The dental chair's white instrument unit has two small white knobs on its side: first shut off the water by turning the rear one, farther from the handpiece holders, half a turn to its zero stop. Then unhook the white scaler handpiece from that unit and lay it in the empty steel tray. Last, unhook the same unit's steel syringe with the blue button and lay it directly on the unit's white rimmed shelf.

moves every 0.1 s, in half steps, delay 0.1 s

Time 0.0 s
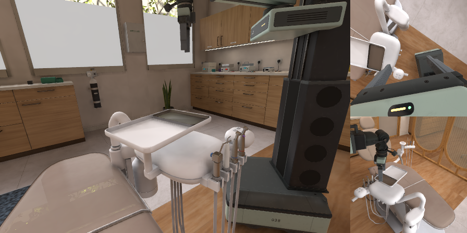C517 R511482447500600500519500598110e534415456

hold
R501500496500494500500
R503500488500486500500
R508500481500476500500
R509500478500468500500
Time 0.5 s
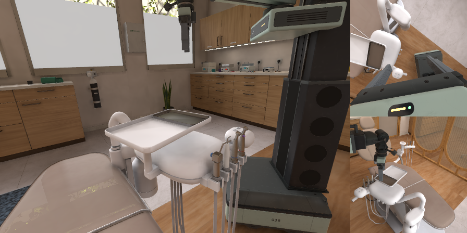C517 R512482445500600500509500600110e535415454

R509500476500466500500
R509500476500466500500
R512500474500466500500
R512500474500466500500
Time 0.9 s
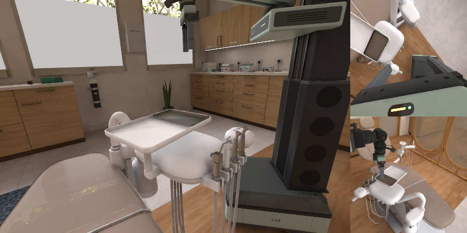C517 R513482440500600500487500599110e536415451

R512500474498464499500
R511500476498464499500
R511500476500466500500
R511500476500466500500
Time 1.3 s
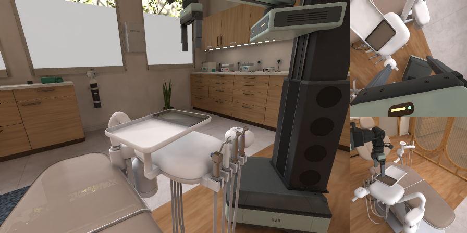C517 R516482434500600500458500591110e539415445

R512500474500466500500
R512500474500466500500
R513500477500466500500
R513500477500466500500
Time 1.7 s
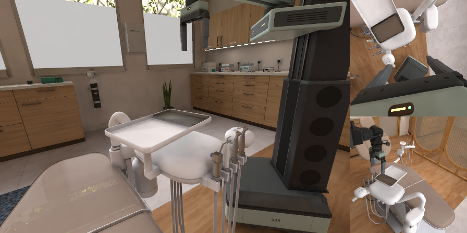C517 R519482429499600500436499577110e541415441

R512500481500470500500
R509500484499478498500
R505500489499486498500
R501500496500494500500
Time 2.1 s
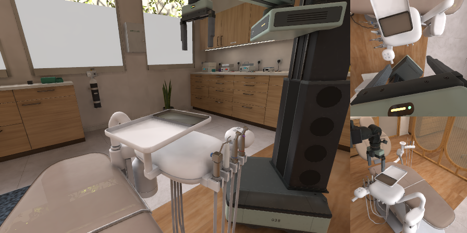C517 R521482425500600500424500565110e542415438

hold
hold
hold
R500502500
R500508500
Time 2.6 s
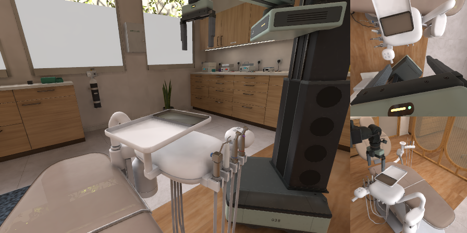C517 R521482425500600500423500564110e542415438

R500516500e500516500
R500524500e500526500
R500532500e500534500
R500542500e500540500
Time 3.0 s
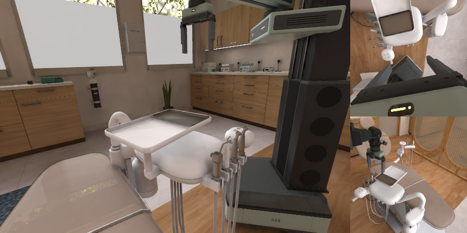C517 R521487425500600500424500564110e542420438

R500548500e500544500
R500554500e500546500
R500558500e500544500
R500558500e500544500
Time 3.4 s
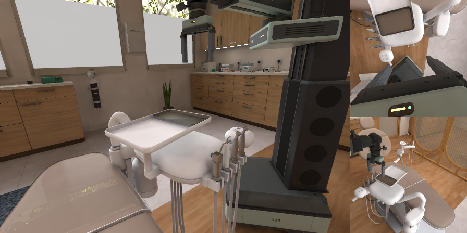C517 R521497425500600500424500564110e542430438

R500556500e500544500
R500558500e500544500
R500556500e500544500
R500558500e500544500
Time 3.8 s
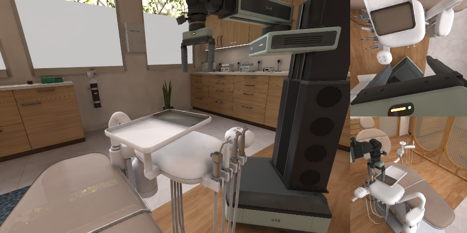C517 R521507425500600500424500564110e542440438

R500558500e500544500
R500558500e500544500
R500556500e500544500
R500556500e500544500
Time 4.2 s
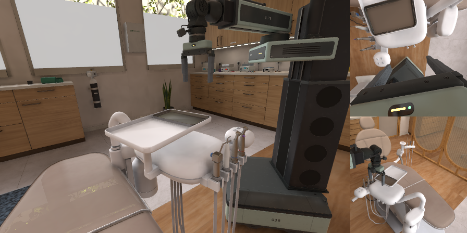C517 R521517425500600500424500564110e542450438

R500558500e500544500
R500558500e500544500
R500558500e500544500
R500556500e500544500
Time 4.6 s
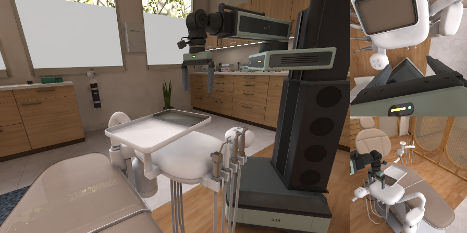C517 R521526425500600500424500564110e542458438

R500558500e500544500
R500558500e500544500
R500558500e500544500
R500558500e500544500
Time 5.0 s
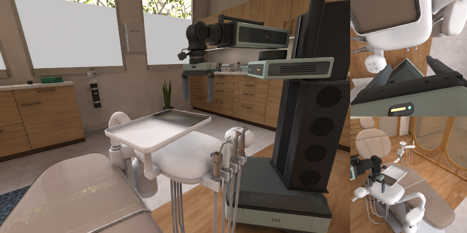C517 R521537425500600500424500564110e542470438

R500558500e500544500
R500558500e500544500
R500558500e500544500
R500556500e500544500
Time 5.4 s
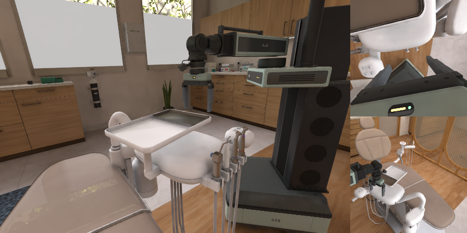C517 R521547425500600500424500564110e542480438

R500554500e500544500
R500548500e500544500
R500540500e500540500
R500526500e500528500
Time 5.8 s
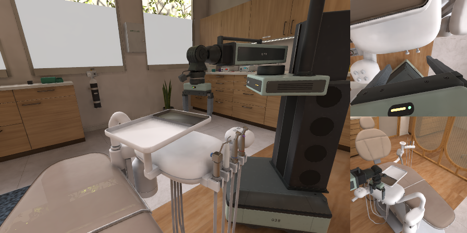C517 R521557425500600500424500564110e542490438

R500514500e500514500
hold
hold
hold
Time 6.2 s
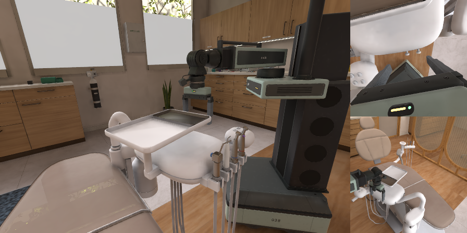C517 R521559425500600500424500564110e542492438

R500502500
R500514500e500514500
R500530500e500530500
R500546500e500540500
R500556500e500544500
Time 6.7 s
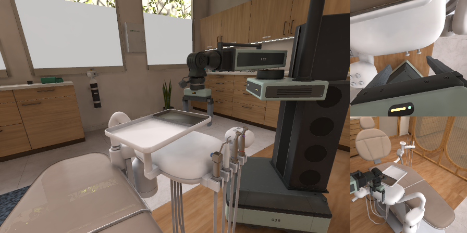C517 R521563425500600500424500564110e542497438

R500558500e500546500
R500556500e500544500
R500558500e500544500
R500558500e500544500
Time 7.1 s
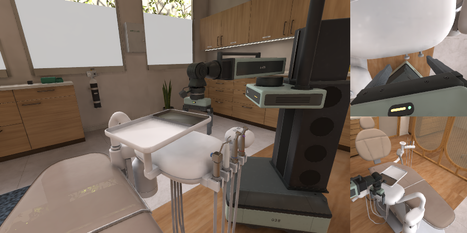C517 R521573425500600500424500564110e542507438

R500556500e500544500
R500552500e500544500
R500538500e500540500
R500520500e500520500
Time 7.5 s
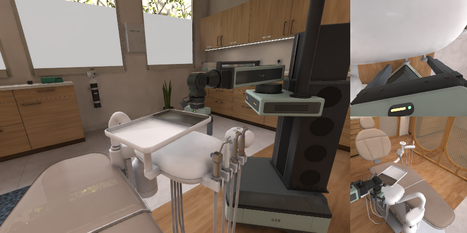C517 R521583425500600500424500564110e542517438

hold
hold
R498498499
R495500496
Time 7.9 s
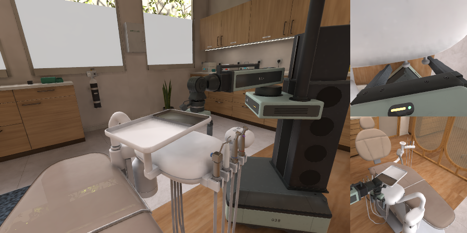C517 R521584425500600500424500564110e542517438

R497500495
R504500495
R506500495
R506500495
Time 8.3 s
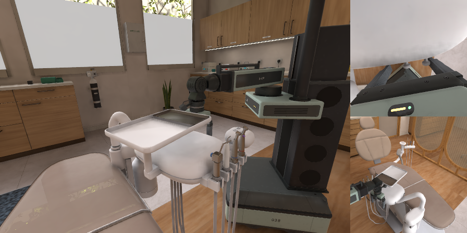C517 R521584424500600500423500564110e542517437

hold
hold
R503494497
R503482497e502482501
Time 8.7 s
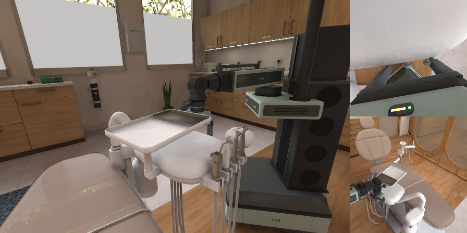C517 R521584424500600500424500565110e542517437

R502468499e502470501
R502464499e502466501
R502472499e502474499
hold
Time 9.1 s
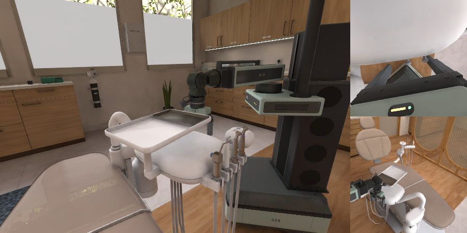C517 R521578424500600500424500565110e542511437

hold
hold
hold
hold
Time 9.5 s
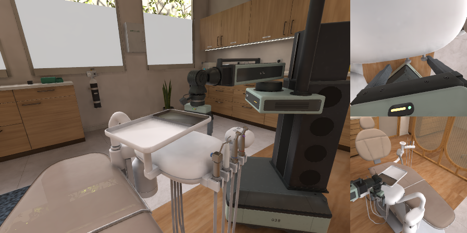C517 R521578424500600500424500565110e542511437

hold
R503498497
R503494497
R503492497
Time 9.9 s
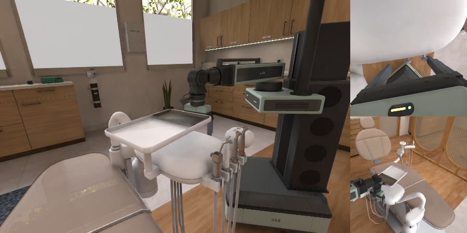C517 R521577424500600500424500565110e542510437

hold
hold
hold
R503498497
R503496497
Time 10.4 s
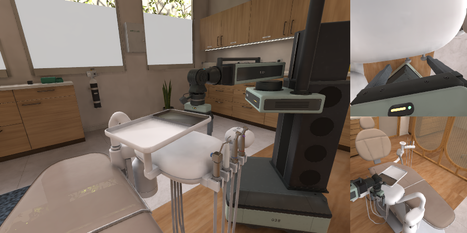C517 R521577424500600500424500565110e542509437

R503494497
hold
hold
hold
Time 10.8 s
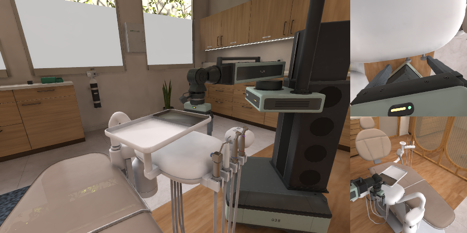C517 R521576424500600500424500565110e542509437

R501498504
R497498510
R497500510
hold
hold
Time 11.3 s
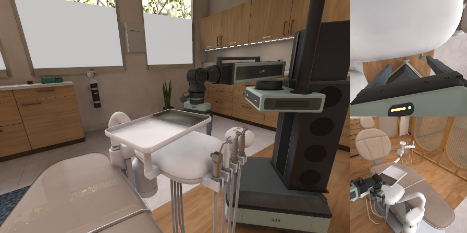C517 R520576425500600500424500564110e542509438

hold
R500496500
R500486500e499486502
R500472500e499472502
R500458500e499462502
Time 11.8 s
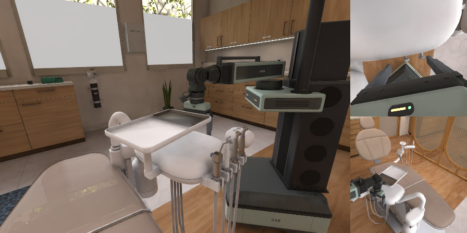C517 R520574425500600500424500564110e542506438

R500446500e499456502
R500440500e499454502
R500440500e499454502
R500444500e499456502
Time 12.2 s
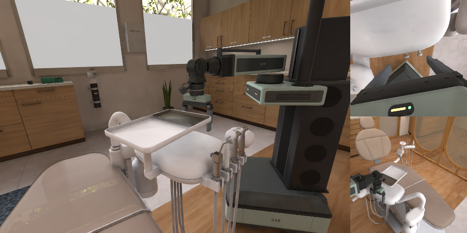C517 R520565425500600500424500564110e542498438

R500442500e499456502
R500444500e499456502
R500442500e499456502
R500442500e499456502
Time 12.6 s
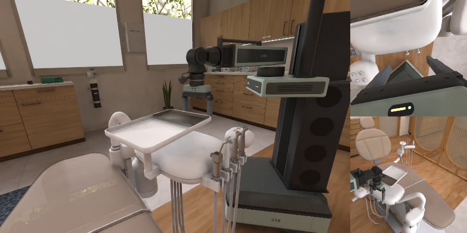C517 R520554425500600500424500564110e542486438

R500444500e499456502
R500452500e499456502
R500466500e499466502
R500484500
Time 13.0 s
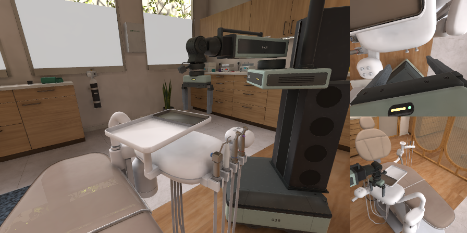C517 R520544425500600500424500564110e542477438

hold
hold
R498500501506492502460
R493500502512484503460
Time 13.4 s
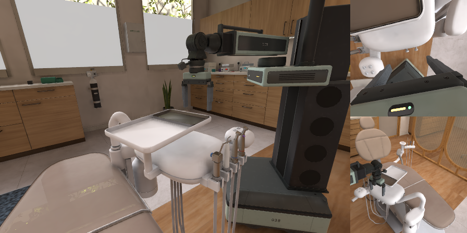C517 R520543425499600502422499563110e542476437

R491498503518478503460
R489496503522474504500
R488494499522472504460
R489490495524470505465
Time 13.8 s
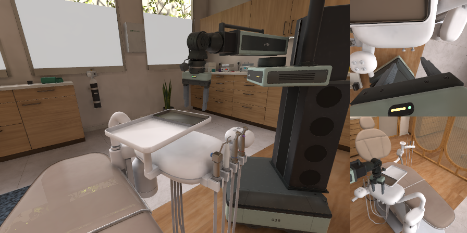C517 R518543426495599515412488546066e542477429

R490488491524470505500
R489486488524472503500
R488484486522472502500
R489482480524472503500
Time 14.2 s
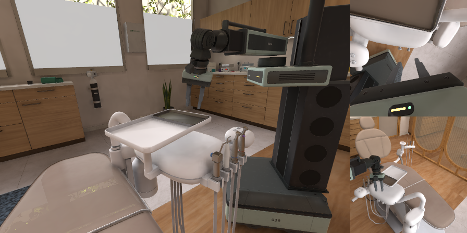C517 R516540424489595529405481526040e543477421

R490478476524472503500
R491476472524472503500
R493476469524472503500
R494472463524472503500
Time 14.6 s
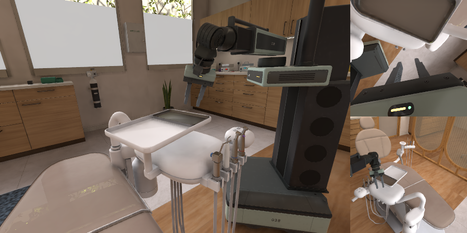C517 R514535417478587543403476499040e546477406

R495472459524474503500
R497470455524474503500
R500466450524474503500
R504466445526474504500
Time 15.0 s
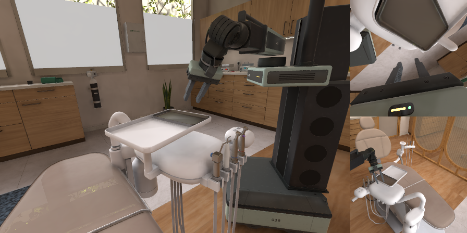C517 R513530409468579552405477478040e550477395

R507462440526474504500
R511462434526474504500
R517458430526474504500
R520458425528474504500
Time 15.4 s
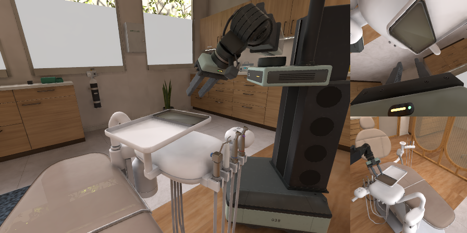C517 R515521394454566559413482454040e560476374

R526456420527474506500
R533456416527476506500
R538456415525476505500
R542456414525478505500
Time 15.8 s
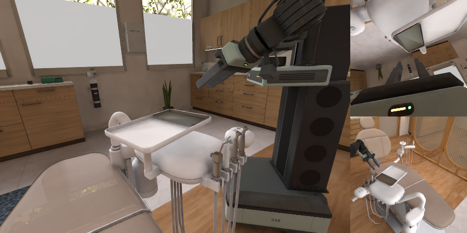C517 R522512376441552562424490436040e572476357

R548456416525480507500
R549460421521482506500
R542468435517484505500
R531476453513488506500
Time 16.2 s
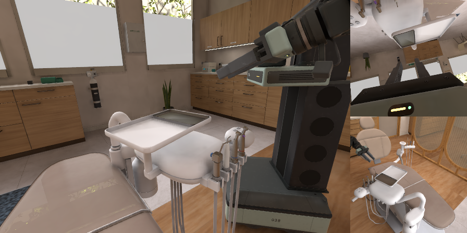C517 R532503359431540560434498425040e586476342

R516486475
hold
hold
hold
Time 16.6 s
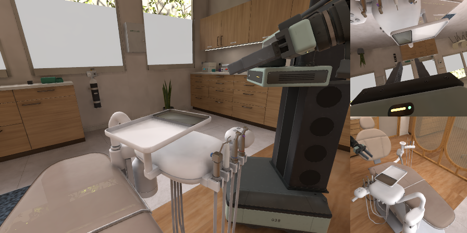C517 R534502356429537560436499423040e590477339

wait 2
R500500500
R500508500
R500518500e500516500
R500528500e500526500
R500536500e500536500
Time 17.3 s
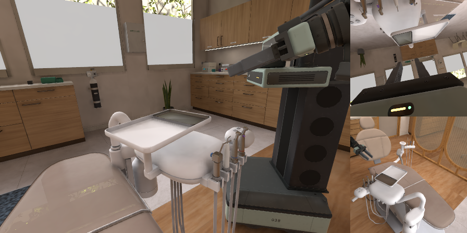C517 R534504356429537559436499423040e590478339

R500544500e500542500
R500550500e498544501
R500558500e497544503
R499556502e497544503
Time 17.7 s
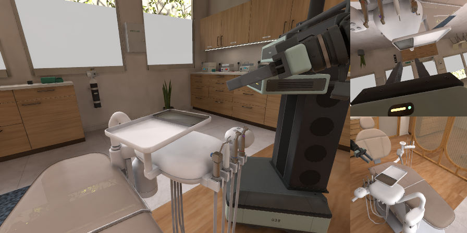C517 R534514356429538559436499424040e589490340

R499550502e499544502
R500550500e500544500
R501550498e500544500
R500548500e500544500
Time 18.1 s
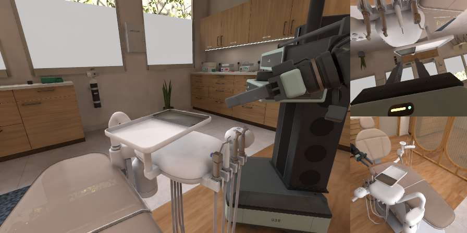C517 R534523356429539559436499423040e589497340

R500548500e500544500
R500550500e500544500
R500552500e498544501
R500552500e499544502
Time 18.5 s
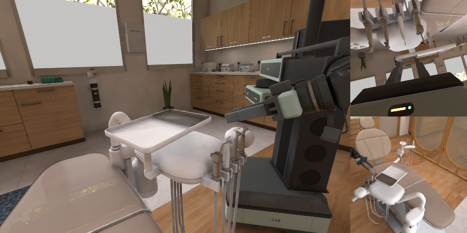C517 R534533356429539559436499423040e589507340

R500550500e500544500
R500548500503500503500e500544500
R500550500e500544500
R500548500e500544500
